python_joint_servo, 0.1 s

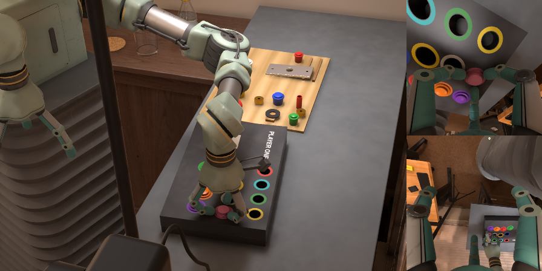R joints 103 42 -71 138 -107 125 146, 305 -170 274, 0 0 -100, 0 100 0, 142, tips 0 -82 147, 71 41 147, -71 41 147. L joints 74 20 -78 81 -144 115 12, 556 95 56, 0 0 -100, 99 -13 0, 36, tips 0 27 132, 22 -12 132, -22 -12 132. Torso joints 409. Base. Camera 1208 -625 1022, -55 57 -61, 74 67 -5
right.servo_j([1.798, 0.737, -1.246, 2.408, -1.863, 2.182, 2.549])
right.gripper.move(0.142)
right.move_thumb(0.000, -0.082, 0.147)
right.move_index(0.071, 0.041, 0.147)
right.move_middle(-0.071, 0.041, 0.147)
left.servo_j([1.293, 0.356, -1.356, 1.410, -2.515, 2.009, 0.218])
left.gripper.move(0.036)
left.move_thumb(0.000, 0.027, 0.132)
left.move_index(0.022, -0.012, 0.132)
left.move_middle(-0.022, -0.012, 0.132)
torso.move(0.409)
base.move(0.000, 0.000, 0.000)

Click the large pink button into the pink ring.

left.servo_j([1.298, 0.357, -1.356, 1.411, -2.512, 2.013, 0.215])
left.gripper.move(0.030)
left.move_thumb(0.000, 0.021, 0.132)
left.move_index(0.018, -0.010, 0.132)
left.move_middle(-0.018, -0.011, 0.132)
